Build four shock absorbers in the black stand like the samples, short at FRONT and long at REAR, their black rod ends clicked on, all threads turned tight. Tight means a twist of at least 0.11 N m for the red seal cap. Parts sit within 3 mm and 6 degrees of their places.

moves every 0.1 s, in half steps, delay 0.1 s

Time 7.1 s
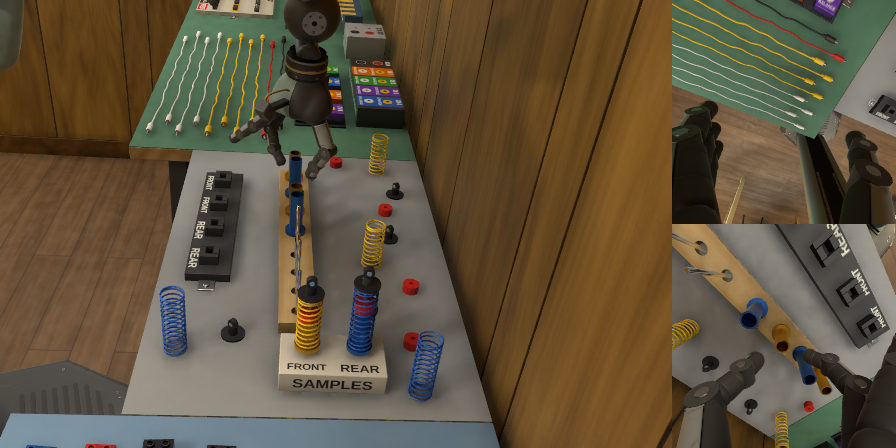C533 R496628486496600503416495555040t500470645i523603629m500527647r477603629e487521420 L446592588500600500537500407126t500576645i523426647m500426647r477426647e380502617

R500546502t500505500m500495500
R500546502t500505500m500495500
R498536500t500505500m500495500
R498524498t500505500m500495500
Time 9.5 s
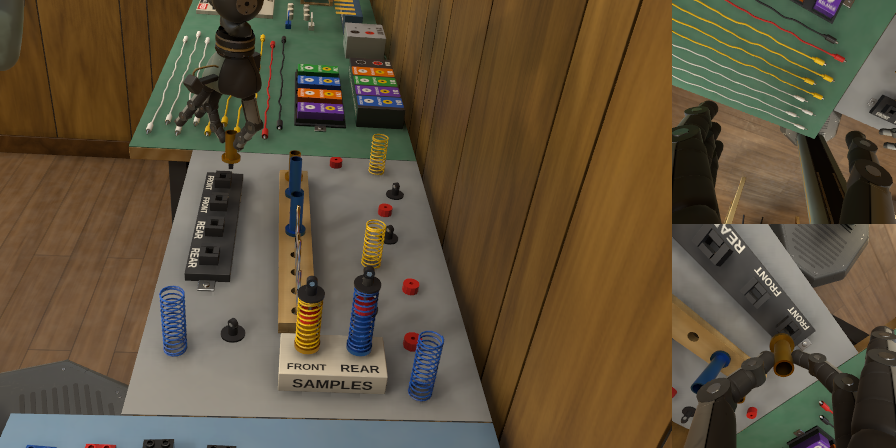C533 R467631509496600503417495556015t500482645i523590639m500515647r477590639e489526444 L446592588500600500537500407126t500576645i523426647m500426647r477426647e380502617

R494506502
hold
R498500498
Re498494504
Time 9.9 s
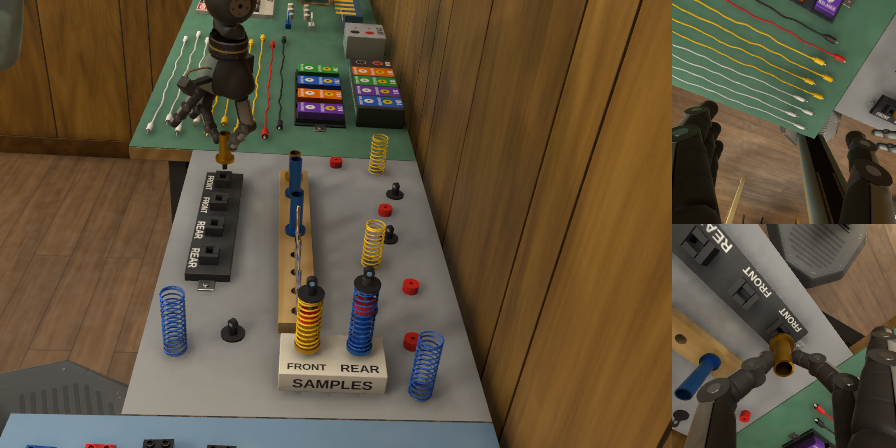C533 R466632510495600503417495556015t500482645i523590639m500515647r477590639e489527445 L446592588500600500537500407126t500576645i523426647m500426647r477426647e380502617

hold
hold
R498502494
R496506490502500500500
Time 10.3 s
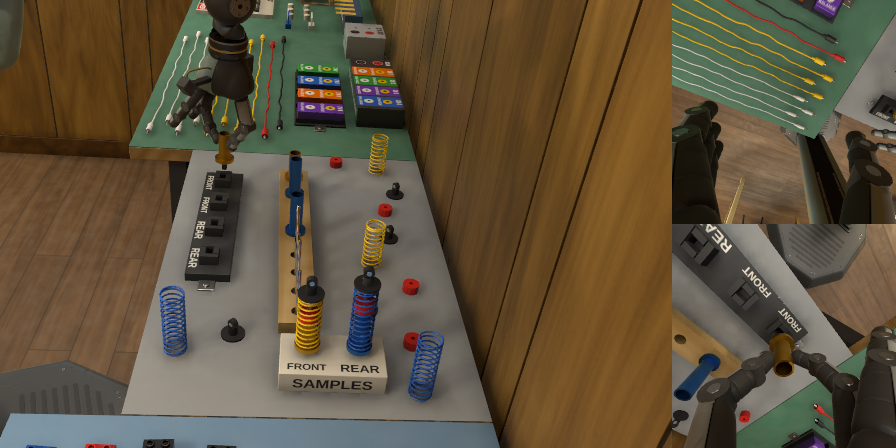C533 R466632510495600503417494556015t500482645i523590639m500515647r477590639e489526445 L446592588500600500537500407126t500576645i523426647m500426647r477426647e380502617

R495508488
R498508490502500498500
R500508494
R498510498
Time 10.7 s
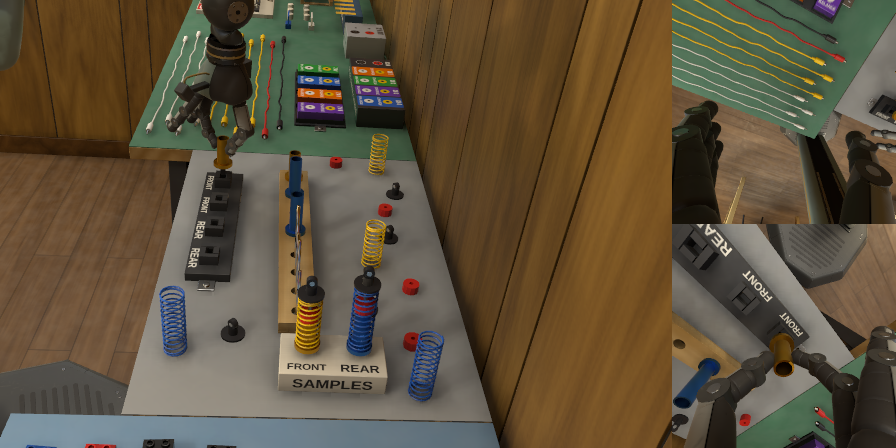C533 R465634509496600504417494556015t500482645i523590639m500515647r477590639e489527444 L446592588500600500537500407126t500576645i523426647m500426647r477426647e380502617

R498512498
R498512498
R500512498
R500510498
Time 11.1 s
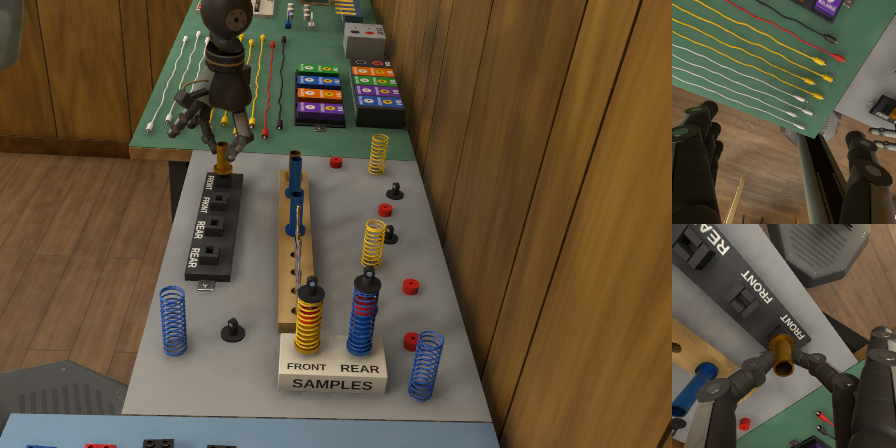C533 R465637509496600504417495556015t500482645i523590639m500515647r477590639e490530445 L446592588500600500537500407126t500576645i523426647m500426647r477426647e380502617

R498508498
R498506498
R498504498
hold
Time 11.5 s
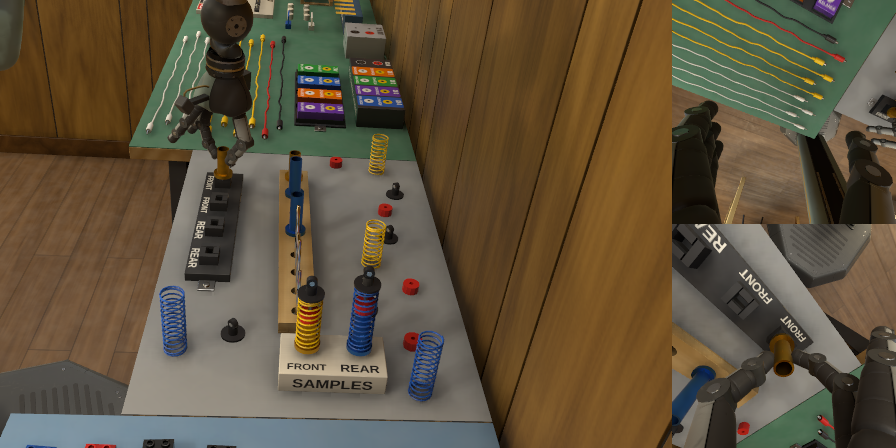C533 R465639509496600504417495556015t500482645i523590639m500515646r477590639e490531445 L446592588500600500537500407126t500576645i523426647m500426647r477426647e380502617

hold
Rt500503499m500496499
R500502498t500499500m500499500
R500500498m500501500
R498498496t500499500
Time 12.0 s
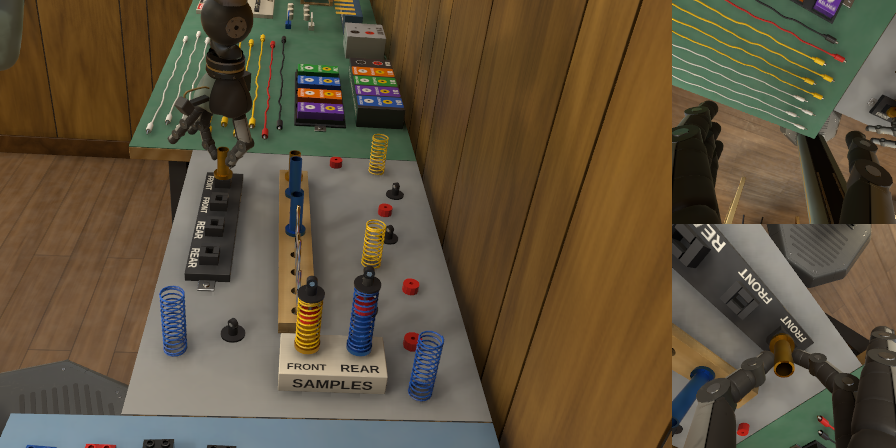C533 R465639509496600504417495556017t500481645i523590639m500516647r477590639e490531445 L446592588500600500537500407126t500576645i523426647m500426647r477426647e380502617

Rt500499500m500501500
R498496498t500498500m500501500
R500484498t500495500m500505500
R502466498t500492500i500506495m500509500r500506495
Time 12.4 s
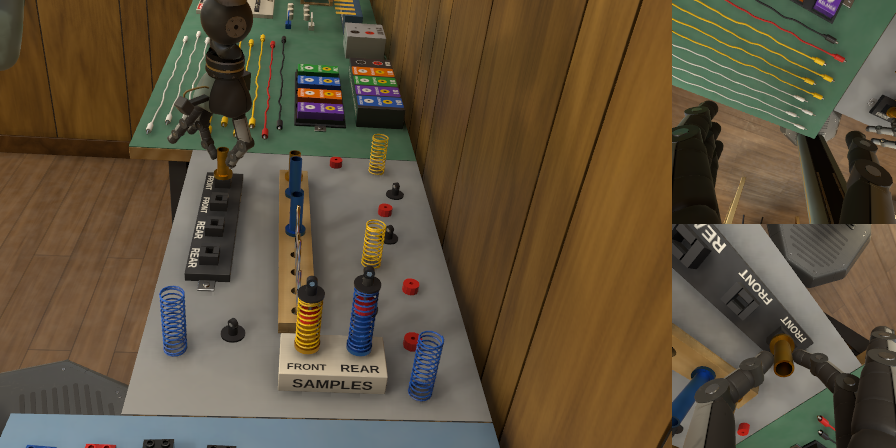C533 R465638508496600504417495556020t500480645i523590639m500517647r477590639e490531445 L446592588500600500537500407126t500576645i523426647m500426647r477426647e380502617

R510450500t500491500i500506496m500510500r500506496
R526442503i500504497r500504497
R557456511i500509492r500509492e494470490
R585478516498500500500i500508493r500508493e494482502
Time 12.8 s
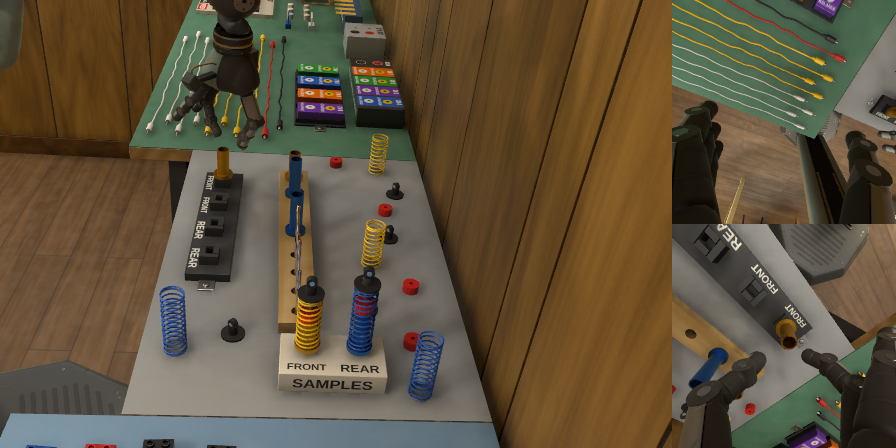C533 R470628509496600505417494556038t500471645i523594636m500527647r477594636e489525442 L446592588500600500537500407126t500576645i523426647m500426647r477426647e380502617

R593496518i500507494r500507494e498498510
R585506516498500500500e501508516
R567512511e501510520
R548514508i500501499r500501499
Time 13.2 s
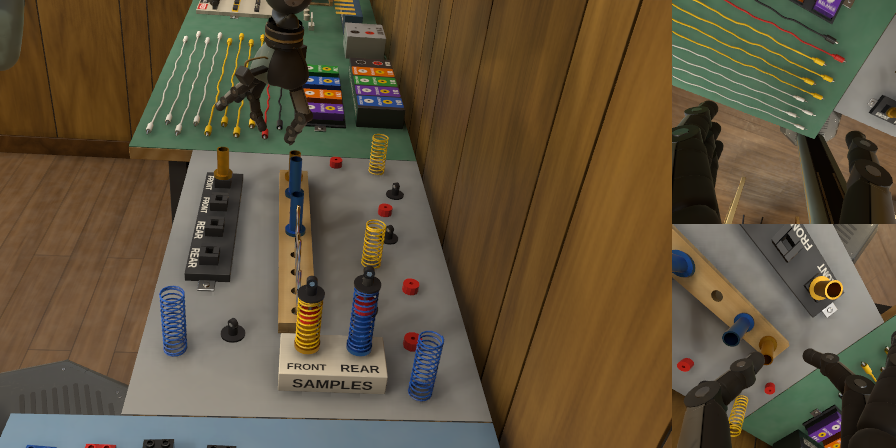C533 R490628514495600503417495556040t500470645i523602630m500527647r477602630e489524444 L446592588500600500537500407126t500576645i523426647m500426647r477426647e380502617

R532514505
R518512503
R508506500
R502502498
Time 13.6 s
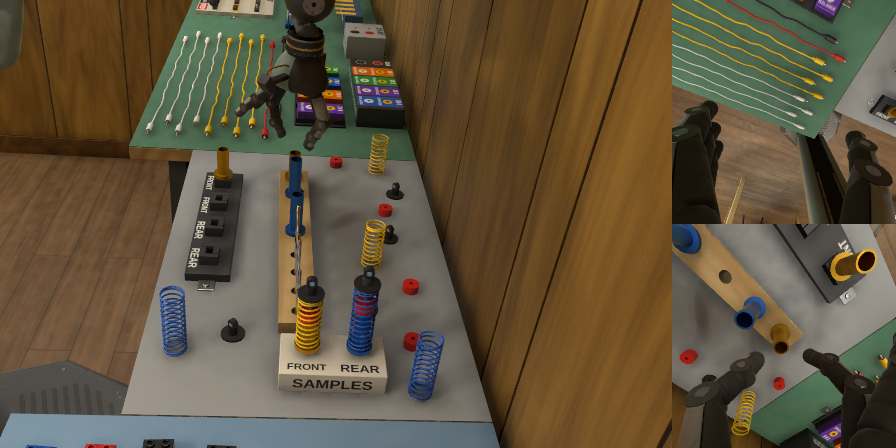C533 R495631515496600503417495556040t500470645i523603629m500528647r477603629e489526446 L446592588500600500537500407126t500576645i523426647m500426647r477426647e380502617

hold
hold
R498512498t500502500m500497500
R498528498t500506500m500494500
R498536498
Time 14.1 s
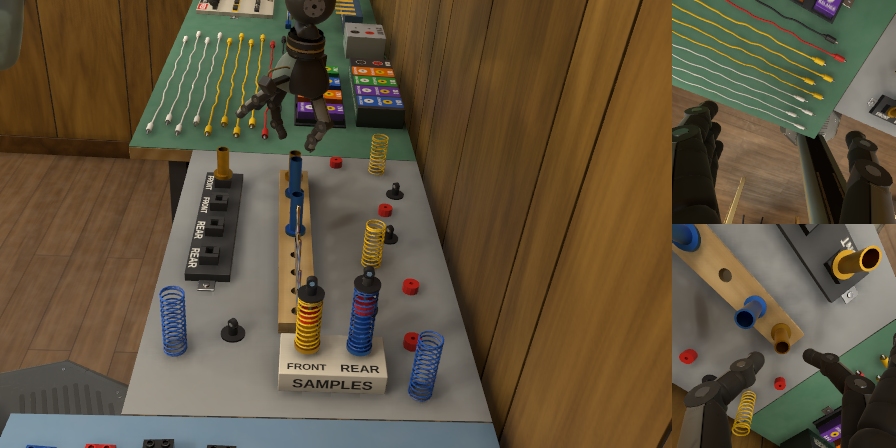C533 R495632515496600503417495556039t500470645i523603629m500527647r477603629e489527446 L446592588500600500537500407126t500576645i523426647m500426647r477426647e380502617

R500536498t500506500m500494500
R498528498t500506500m500494500
R498520498t500506500m500494500
R498510498t500506500m500494500
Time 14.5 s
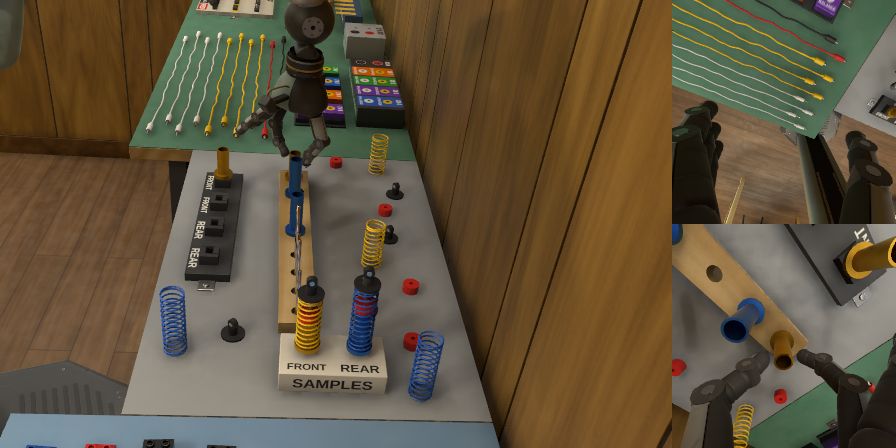C533 R495639515496600503417495556026t500477645i523603629m500520647r477603629e490531448 L446592588500600500537500407126t500576645i523426647m500426647r477426647e380502617

R498504498t500506500m500494500
Rt500506500m500494500
Rt500502499m500496498
Rt500505498i500496504m500491496r500496504
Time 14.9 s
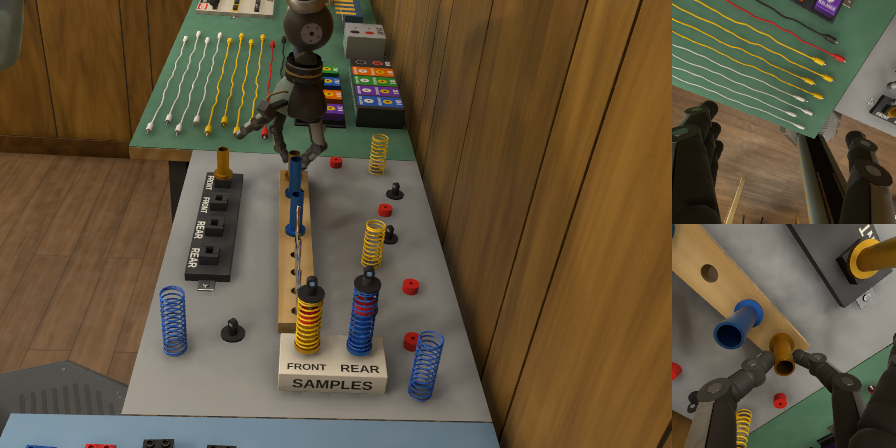C533 R495641515496600503417495556016t500482646i523603629m500516648r477603629e490533448 L446592588500600500537500407126t500576645i523426647m500426647r477426647e380502617

R500498498i500494505m500490495r500494505
R500486498t500507497i500494505m500490496r500494505
R498470496i500494505r500494505
R490458490t500507498i500494505r500494505
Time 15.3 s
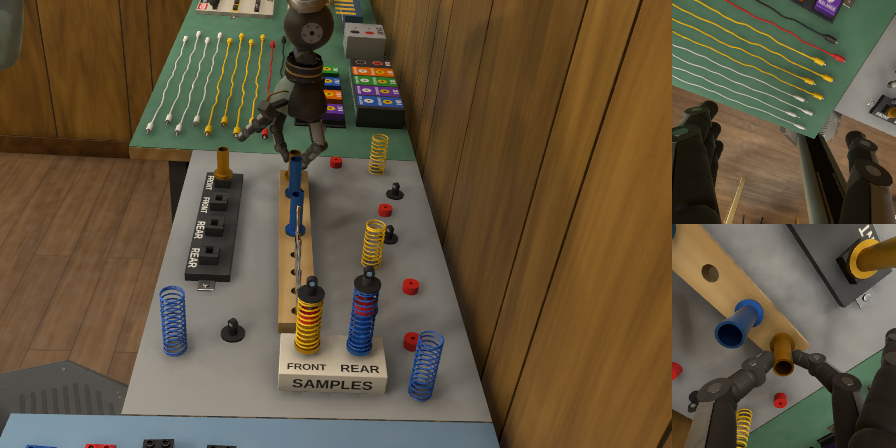C533 R495639515496600503417495556015t500482645i523597634m500515647r477597634e490531447 L446592588500600500537500407126t500576645i523426647m500426647r477426647e380502617

R477454481i500493505r500493505e495466482
R454462462500502500500i500496503r500496503
R436472447
R429484439i500498501r500498501
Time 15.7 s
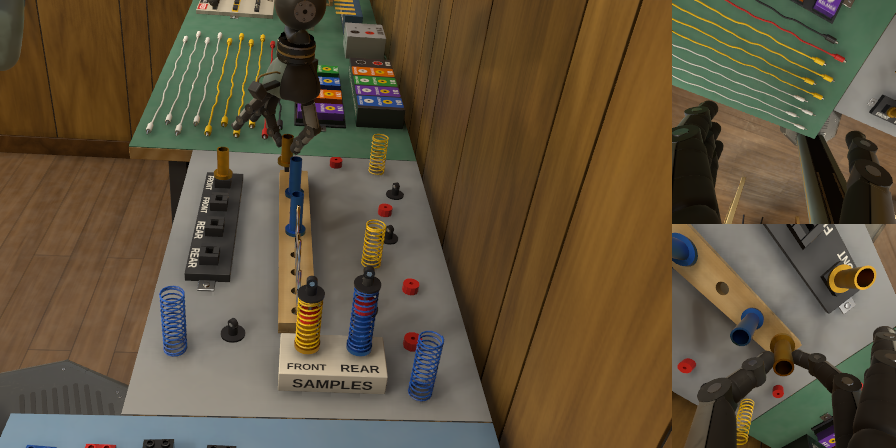C533 R488631509496600503418495557015t500482645i523591638m500515647r477591638e489525439 L446592588500600500537500407126t500576645i523426647m500426647r477426647e380502617

R429490441500502502500
R436498447
R444502455i500497502r500497502e499498472
R454504464
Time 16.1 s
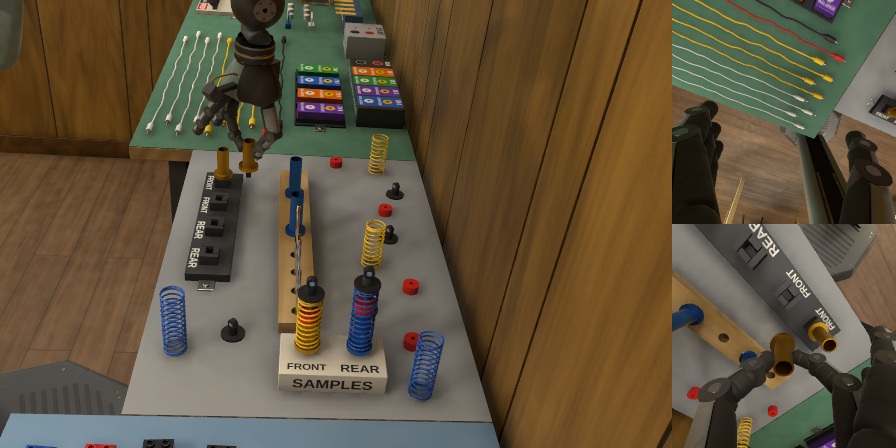C533 R474630498496600503418495557015t500482645i523589640m500515647r477589640e489524430 L446592588500600500537500407126t500576645i523426647m500426647r477426647e380502617

R463506472498502500500
R475508481
R485508489
R494506494
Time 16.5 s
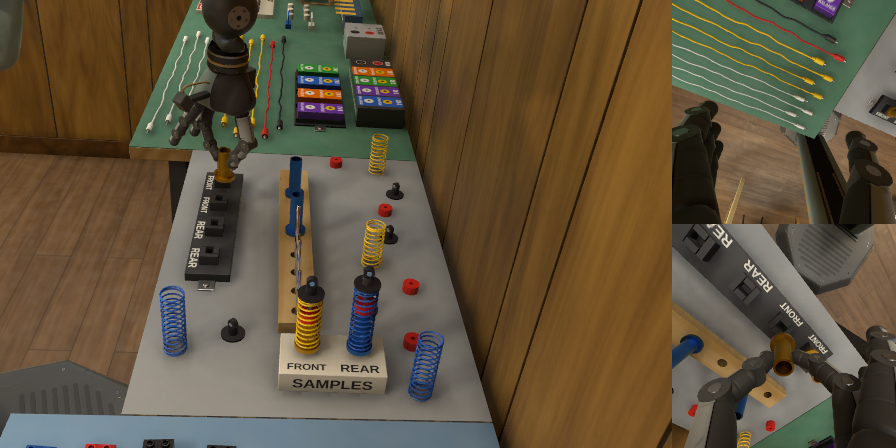C533 R467631493496600503419495558015t500482645i523586641m500515647r477586641e489525429 L446592588500600500537500407126t500576645i523426647m500426647r477426647e380502617

R496502496
hold
hold
hold
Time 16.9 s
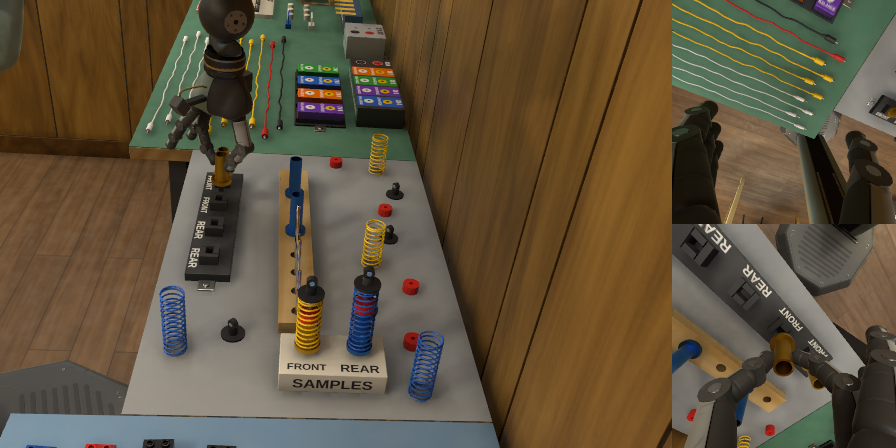C533 R467632492496600502419495558015t500482645i523586641m500515647r477586641e489526429 L446592588500600500537500407126t500576645i523426647m500426647r477426647e380502617

R496502494
R494508492
R494510490500500498500
R496508492
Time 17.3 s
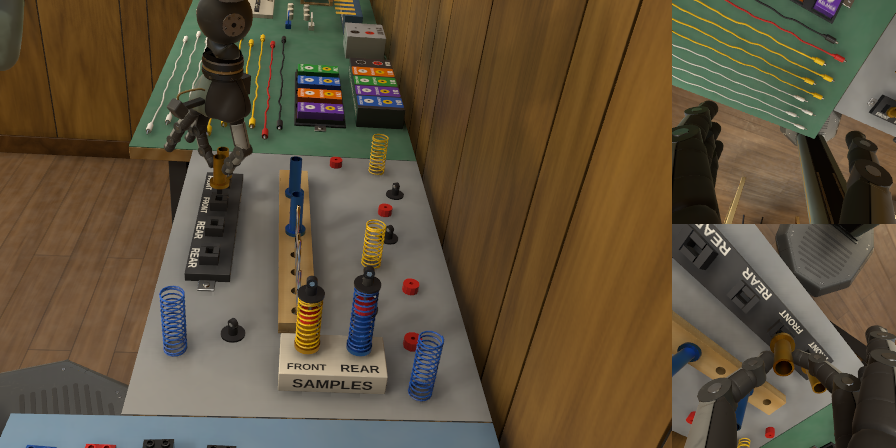C533 R466634491497600502419496558015t500482645i523586641m500515647r477586641e490527428 L446592588500600500537500407126t500576645i523426647m500426647r477426647e380502617

R498508496
R498510498
R498512498
R498512498
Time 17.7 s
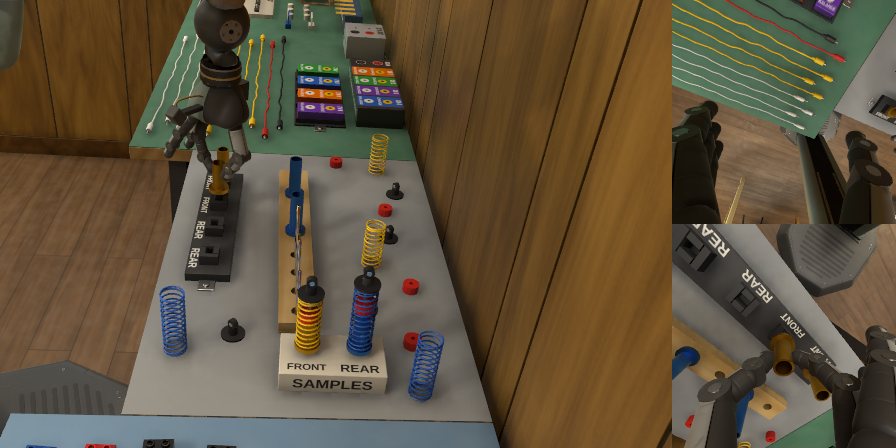C533 R466636491497600502419496558015t500482645i523586641m500515647r477586641e490528429 L446592588500600500537500407126t500576645i523426647m500426647r477426647e380502617

R500512498
R500512498
R498510498
R498506498
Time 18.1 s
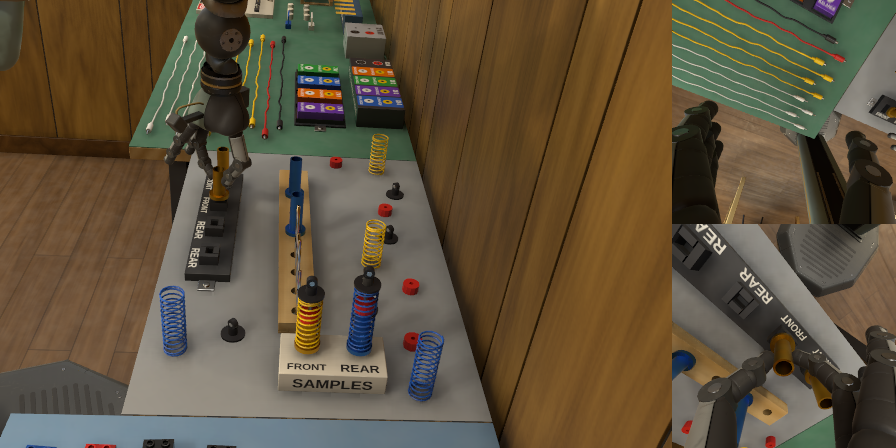C533 R466639491497600502419496558015t500482645i523586641m500515647r477586641e490530429 L446592588500600500537500407126t500576645i523426647m500426647r477426647e380502617

R498502498
hold
hold
R498500498t500504499m500496499
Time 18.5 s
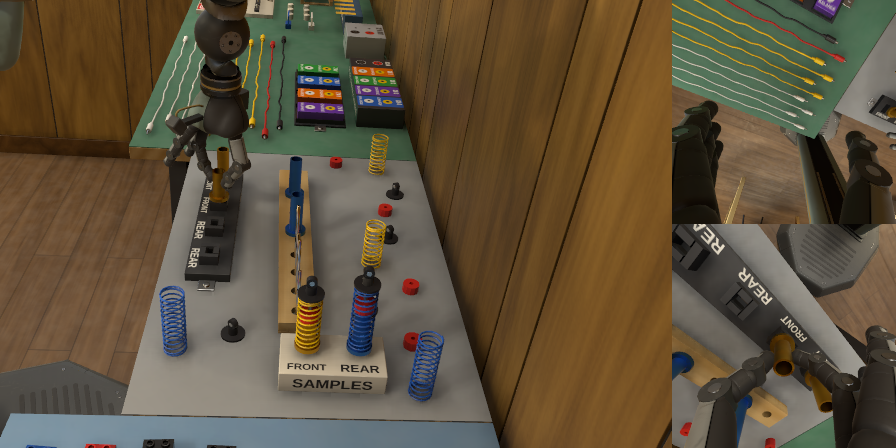C533 R466639491497600502419496558015t500482645i523586641m500515647r477586641e491531430 L446592588500600500537500407126t500576645i523426647m500426647r477426647e380502617

R498502498t500501500m500499500
Rt500499500m500501500
R500500498
Rt500498500m500501500
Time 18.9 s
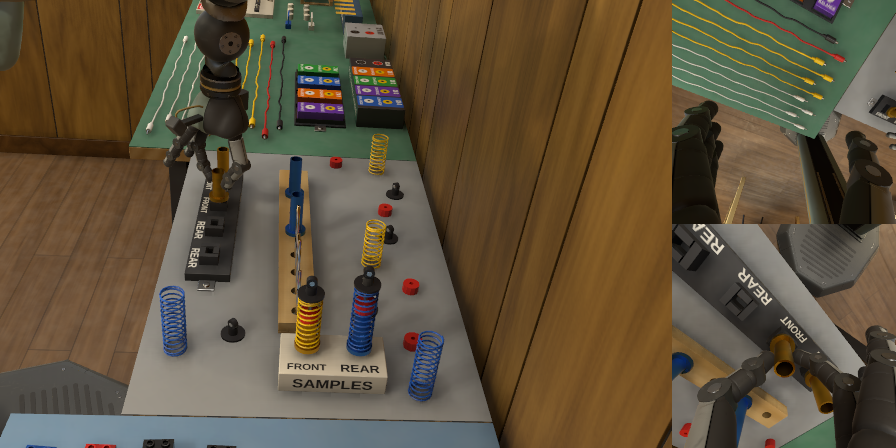C533 R466639491497600502419496558018t500481646i523586641m500516647r477586641e491531430 L446592588500600500537500407126t500576645i523426647m500426647r477426647e380502617

R498494498
R498482498t500494500i500501499m500505500r500501499
R500466498t500492500i500508494m500508500r500508494
R506450490t500494499i500511493r500511493e491464478
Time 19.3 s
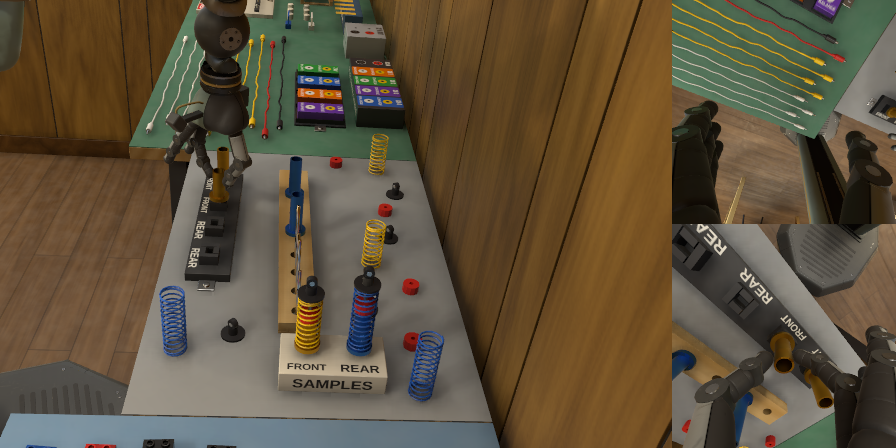C533 R466636491497600502419496558026t500477646i523588640m500520647r477588640e490528429 L446592588500600500537500407126t500576645i523426647m500426647r477426647e380502617

R517438475500498500500i500512491r500512491e484454459
R536444450500496502500i500510493r500510493e480464423
R555456427502494502500e473480397
R566468413502492502500i500504497r500504497e469494387 L500498496
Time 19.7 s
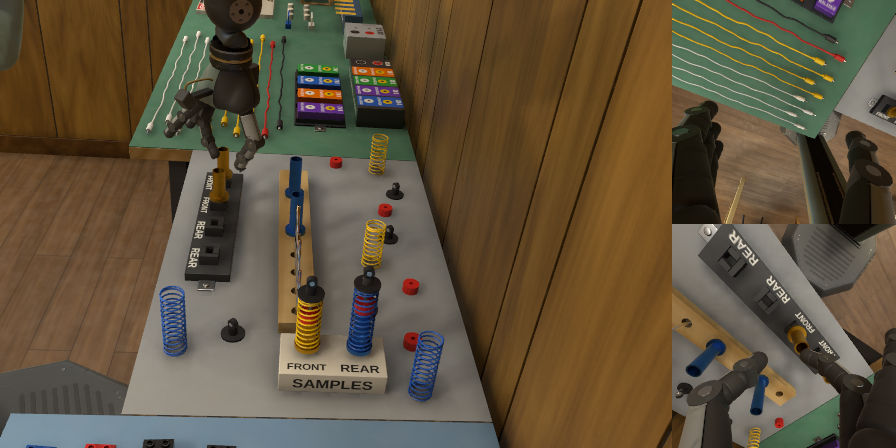C533 R474624481496600503417495556033t500474645i523600631m500525647r477600631e485521413 L446592588500600500537500407126t500576645i523426647m500426647r477426647e380502617

R566478411502490504500i500502498r500502498e465502399
R568486411502490504500e462506412
R566492413500492502500
R558500421500492500500i500503497r500503497
